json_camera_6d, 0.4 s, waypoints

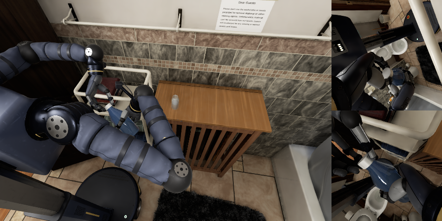R -211 77 735, -57 82 6, -5 -11 99, 29, tips 17 20 121, 30 64 122, 5 63 124, -11 73 121, -24 91 108. L -255 -21 717, 62 77 16, 78 -62 -3, 27, tips 14 -26 123, 20 -68 125, 5 -68 125, -13 -62 122, -28 -64 109. Camera 766, -2 -61 -79
{"right": {"position": [-0.211, 0.077, 0.735], "rotation": [-0.823, -0.558, -0.108, -0.053, -0.114, 0.992], "gripper": 0.029, "thumb": [0.017, 0.020, 0.121], "index": [0.030, 0.064, 0.122], "middle": [0.005, 0.063, 0.124], "ring": [-0.011, 0.073, 0.121], "little": [-0.024, 0.091, 0.108]}, "left": {"position": [-0.255, -0.021, 0.717], "rotation": [-0.072, -0.143, 0.987, 0.782, -0.622, -0.033], "gripper": 0.027, "thumb": [0.014, -0.026, 0.123], "index": [0.020, -0.068, 0.125], "middle": [0.005, -0.068, 0.125], "ring": [-0.013, -0.062, 0.122], "little": [-0.028, -0.064, 0.109]}}

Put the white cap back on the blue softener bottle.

{"right": {"position": [-0.212, 0.077, 0.734], "rotation": [-0.828, -0.549, -0.113, -0.056, -0.120, 0.991], "gripper": 0.014, "thumb": [0.025, 0.068, 0.102], "index": [0.020, 0.036, 0.112], "middle": [0.005, 0.056, 0.120], "ring": [-0.012, 0.067, 0.119], "little": [-0.027, 0.085, 0.110]}, "left": {"position": [-0.252, -0.020, 0.719], "rotation": [0.493, -0.541, 0.681, 0.615, -0.337, -0.713], "gripper": 0.012, "thumb": [0.016, -0.045, 0.118], "index": [0.020, -0.054, 0.122], "middle": [0.005, -0.062, 0.123], "ring": [-0.013, -0.062, 0.122], "little": [-0.028, -0.063, 0.109]}}
